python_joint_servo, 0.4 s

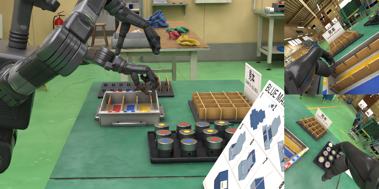R joints 144 55 -84 110 -84 99 -124, 447 -227 274, 0 0 -100, 100 0 0, 96, tips 15 -12 123, 21 106 124, 4 106 125, -13 107 122, -28 104 102. L joints 94 50 -80 128 30 -69 72, 554 115 59, 43 -11 -90, -87 21 -44, 12, tips 14 -33 125, 21 -60 126, 5 -60 125, -10 -40 66, -21 -39 60. Torso joints 149. Base. Camera 233 -1532 486, 17 95 -26, 98 -18 -2
right.servo_j([2.513, 0.956, -1.458, 1.927, -1.465, 1.722, -2.160])
right.gripper.move(0.096)
right.move_thumb(0.015, -0.012, 0.123)
right.move_index(0.021, 0.106, 0.124)
right.move_middle(0.004, 0.106, 0.125)
right.move_ring(-0.013, 0.107, 0.122)
right.move_little(-0.028, 0.104, 0.102)
left.servo_j([1.646, 0.877, -1.396, 2.230, 0.521, -1.206, 1.253])
left.gripper.move(0.012)
left.move_thumb(0.014, -0.033, 0.125)
left.move_index(0.021, -0.060, 0.126)
left.move_middle(0.005, -0.060, 0.125)
left.move_ring(-0.010, -0.040, 0.066)
left.move_little(-0.021, -0.039, 0.060)
torso.move(0.149)
base.move(0.000, 0.000, 0.000)

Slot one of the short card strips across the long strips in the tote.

right.servo_j([2.514, 0.956, -1.457, 1.926, -1.464, 1.723, -2.161])
left.servo_j([1.774, 0.969, -1.342, 2.050, 0.890, -1.111, 0.967])
left.gripper.move(0.014)
left.move_thumb(0.015, -0.032, 0.125)
left.move_index(0.024, -0.061, 0.126)
left.move_middle(0.007, -0.061, 0.125)
left.move_little(-0.021, -0.039, 0.059)
